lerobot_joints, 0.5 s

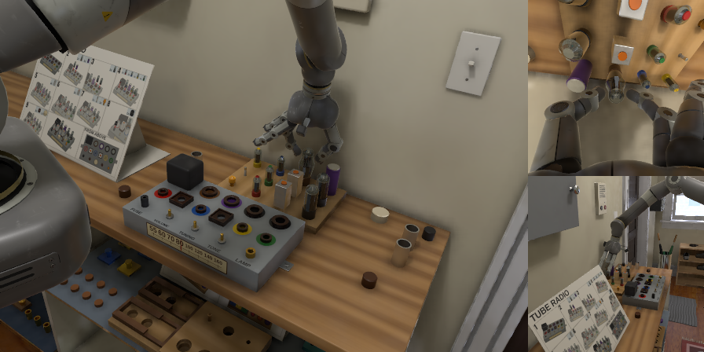R joints 3 61 23 76 -32 39 -104, 761 172 111, 20 16 -97, -46 89 5, 35, tips 0 -30 176, 30 122 160, 0 28 178, -30 122 160. Torso joints 884. Base. Camera 53 -463 610, 57 63 -52, 77 -63 7
{"j1.pos": 3.0, "j2.pos": 60.8, "j3.pos": 23.0, "j4.pos": 76.1, "j5.pos": -31.9, "j6.pos": 39.4, "j7.pos": -103.7, "grip.pos": 23, "thumb_x.pos": 0.0, "thumb_y.pos": -30.3, "thumb_z.pos": 176.0, "index_x.pos": 30.3, "index_y.pos": 121.7, "index_z.pos": 159.6, "middle_x.pos": 0.0, "middle_y.pos": 28.1, "middle_z.pos": 178.0, "ring_x.pos": -30.3, "ring_y.pos": 121.8, "ring_z.pos": 159.6, "t1.pos": 884.3, "forward.pos": 0.0, "left.pos": 0.0, "turn_left.pos": 0.0}

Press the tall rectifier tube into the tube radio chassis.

{"j1.pos": 2.9, "j2.pos": 60.9, "j3.pos": 22.9, "j4.pos": 76.1, "j5.pos": -31.9, "j6.pos": 39.3, "j7.pos": -103.6, "grip.pos": 17, "thumb_x.pos": 0.0, "thumb_y.pos": -25.8, "thumb_z.pos": 176.0, "index_x.pos": 30.3, "index_y.pos": 124.7, "index_z.pos": 156.7, "middle_x.pos": 0.0, "middle_y.pos": 23.6, "middle_z.pos": 178.0, "ring_x.pos": -30.3, "ring_y.pos": 124.8, "ring_z.pos": 156.6, "t1.pos": 884.3, "forward.pos": 0.0, "left.pos": 0.0, "turn_left.pos": 0.0}
